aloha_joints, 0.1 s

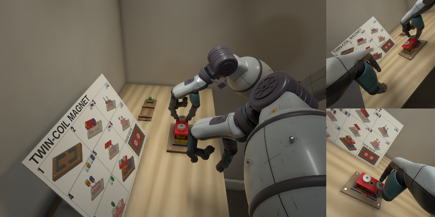R joints 33 33 -18 121 26 -87 25, 635 -217 93, 2 0 -100, 99 12 2, 15, tips 21 34 153, 23 84 154, 9 56 78. L joints 81 47 -81 137 35 -87 77, 520 59 153, 1 0 -100, -98 18 -1, 29, tips 22 -24 154, 22 -92 155, 9 -54 92. Torso joints 526. Base. Camera 523 478 570, 22 -81 -54, -96 -27 0
[1.419, 0.826, -1.422, 2.395, 0.611, -1.515, 1.341, 0.24, 0.022, -0.024, 0.154, 0.022, -0.092, 0.155, 0.009, -0.054, 0.092, 0.576, 0.577, -0.316, 2.119, 0.446, -1.521, 0.430, 0.13, 0.021, 0.034, 0.153, 0.023, 0.084, 0.154, 0.009, 0.056, 0.078, 0.526, 0.000, 0.000, 0.000]

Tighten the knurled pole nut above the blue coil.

[1.419, 0.825, -1.423, 2.395, 0.611, -1.516, 1.342, 0.25, 0.022, -0.024, 0.154, 0.021, -0.091, 0.155, 0.009, -0.055, 0.092, 0.581, 0.600, -0.312, 2.111, 0.516, -1.488, 0.362, 0.13, 0.021, 0.034, 0.153, 0.023, 0.083, 0.154, 0.009, 0.056, 0.078, 0.526, 0.000, 0.000, 0.000]
